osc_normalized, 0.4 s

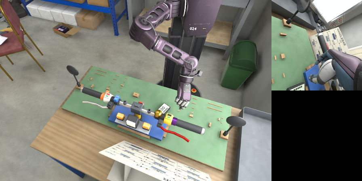R 549 -129 988, 7 -29 -95, 99 13 3, 21, tips 12 16 104, 12 63 105, 5 36 62, -9 34 55, -18 33 49. Base. Camera 1015 -285 1725, -59 -7 -80, -5 100 -5

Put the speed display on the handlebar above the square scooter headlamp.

[-0.108, -0.193, -0.158, 0.112, -0.021, -0.712, 0.48, 0.000, 0.000, 0.000, 0.000, 0.000, 0.000, 0.000, 0.000, 0.000, 0.000, 0.000, 0.000, 0.000, 0.000, 0.000, 0.000, 0.000, 0.000]
